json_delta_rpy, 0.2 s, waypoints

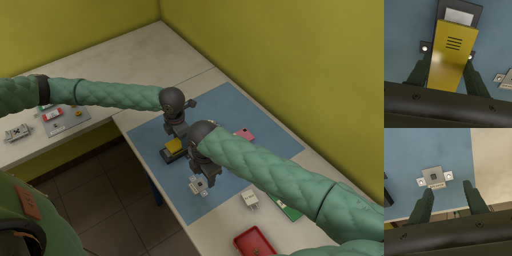R 553 -72 102, 0 0 -100, -25 -97 0, 50. L 632 123 49, 1 -5 -100, -25 -97 5, 52. Camera 201 -411 922, 44 48 -76, 68 -73 -6

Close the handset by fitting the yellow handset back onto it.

{"right": {"position": {"x": 0.2, "y": 0.2, "z": -0.1}}, "left": {"position": {"x": -0.1, "y": 0.0, "z": -6.8}, "rotation": {"roll": 0.1, "pitch": -0.1, "yaw": 0.1}, "grip": 0.38}}
